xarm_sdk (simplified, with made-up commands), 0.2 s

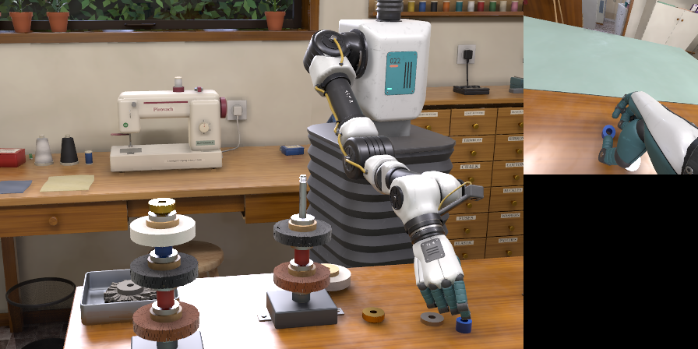R 720 -228 31, 19 36 -91, 88 -48 0, 20, tips 16 22 106, 17 71 107, 6 43 74, -10 40 66, -22 39 60. Base. Camera 1610 -899 551, -92 31 -25, 32 95 0
arm.set_servo_cartesian([719.9, -228.3, 31.3, -179.8, -24.1, 61.2])
arm.set_gripper_position(175)
arm.move_thumb(16.3, 22.4, 106.4)
arm.move_index(16.8, 71.1, 107.3)
arm.move_middle(6.4, 43.4, 74.1)
arm.move_ring(-9.9, 40.1, 65.9)
arm.move_little(-21.7, 39.4, 59.6)
base.move(0.0, 0.0, 0.0)

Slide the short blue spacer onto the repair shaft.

arm.set_servo_cartesian([720.3, -228.9, 14.8, -179.9, -24.1, 61.2])
arm.set_gripper_position(176)
arm.move_thumb(16.3, 22.2, 106.4)
arm.move_index(16.3, 71.1, 107.3)
arm.move_middle(6.4, 43.4, 74.2)
arm.move_ring(-9.9, 40.1, 66.0)
arm.move_little(-21.5, 39.4, 59.7)
base.move(0.1, -0.1, 0.0)
